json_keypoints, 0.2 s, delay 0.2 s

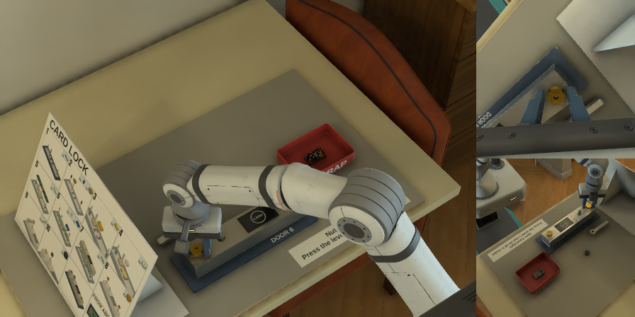R 531 326 872, -1 0 -100, 50 87 -1, 33. Camera -289 591 2261, 56 -25 -79, -45 -89 -3
{"arm": {"points": [533.0, 326.0, 991.5, 518.2, 302.6, 871.8, 544.6, 348.9, 871.3]}}

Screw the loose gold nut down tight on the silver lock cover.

{"arm": {"points": [532.2, 325.7, 991.6, 519.5, 313.1, 871.7, 543.1, 338.0, 871.5]}}
